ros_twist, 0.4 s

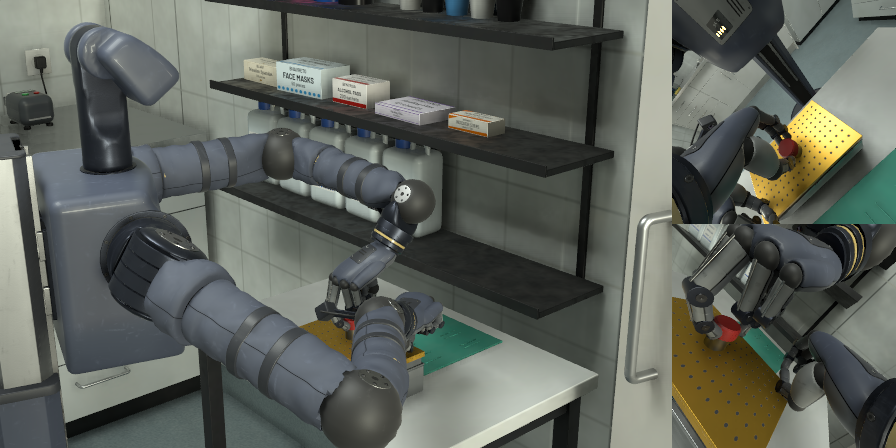R 508 -87 878, 36 34 -87, 63 60 50, 0, tips 18 41 105, 20 52 107, 7 44 68, -10 41 61, -21 40 55. L 424 -24 906, 0 -1 -100, 100 4 0, 23, tips 14 -27 124, 23 -66 125, 6 -64 125, -10 -42 56, -22 -42 51. Camera -145 -1388 1589, 35 88 -33, 93 -37 -2

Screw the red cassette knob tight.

right_twist: {linear: {x: 0.000, y: 0.000, z: 0.000}, angular: {x: 0.00, y: 0.00, z: 0.00}}
right_gripper: {position: 0.000}
right_thumb: {thumb_x: 0.000, thumb_y: 0.000, thumb_z: 0.000}
right_index: {index_x: 0.000, index_y: 0.000, index_z: 0.000}
right_middle: {middle_x: 0.000, middle_y: 0.000, middle_z: 0.000}
right_ring: {ring_x: 0.000, ring_y: 0.000, ring_z: 0.000}
right_little: {little_x: 0.000, little_y: 0.000, little_z: 0.000}
left_twist: {linear: {x: 0.001, y: -0.001, z: 0.002}, angular: {x: 0.00, y: 0.01, z: -1.16}}
left_gripper: {position: 0.008}
left_thumb: {thumb_x: 0.000, thumb_y: 0.000, thumb_z: 0.000}
left_index: {index_x: 0.000, index_y: 0.000, index_z: 0.000}
left_middle: {middle_x: 0.000, middle_y: 0.000, middle_z: 0.000}
left_ring: {ring_x: 0.000, ring_y: 0.000, ring_z: 0.000}
left_little: {little_x: 0.000, little_y: 0.000, little_z: 0.000}
